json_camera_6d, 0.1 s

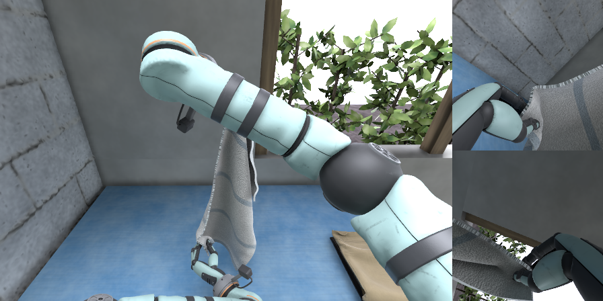R 33 -124 467, 83 19 52, -33 -58 75, 0, tips 16 33 104, 18 44 105, 3 38 105. L -56 256 602, -2 -49 87, 100 -2 1, 0, tips 15 -37 102, 18 -44 105, 8 -46 104. Base. Head 0 26. Camera 1500, 0 -88 -47
{"right": {"position": [0.033, -0.124, 0.467], "rotation": [-0.442, 0.794, 0.418, -0.330, -0.577, 0.747], "gripper": 0.000, "thumb": [0.016, 0.033, 0.104], "index": [0.018, 0.044, 0.105], "middle": [0.003, 0.038, 0.105]}, "left": {"position": [-0.056, 0.256, 0.602], "rotation": [-0.015, -0.869, -0.495, 1.000, -0.025, 0.012], "gripper": 0.000, "thumb": [0.015, -0.037, 0.102], "index": [0.018, -0.044, 0.105], "middle": [0.008, -0.046, 0.104]}, "base": [0.000, 0.000, 0.000], "head": [0.002, 0.449]}

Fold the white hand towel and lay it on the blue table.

{"right": {"position": [0.036, -0.119, 0.463], "rotation": [-0.481, 0.767, 0.424, -0.331, -0.607, 0.723], "gripper": 0.000, "thumb": [0.020, 0.072, 0.078], "index": [0.016, 0.019, 0.089], "middle": [0.005, 0.025, 0.096]}, "left": {"position": [-0.070, 0.258, 0.593], "rotation": [-0.008, -0.847, -0.531, 1.000, -0.009, 0.000], "gripper": 0.000, "thumb": [0.019, -0.070, 0.080], "index": [0.016, -0.019, 0.090], "middle": [0.004, -0.034, 0.098]}, "base": [0.000, 0.000, 0.000], "head": [0.002, 0.449]}
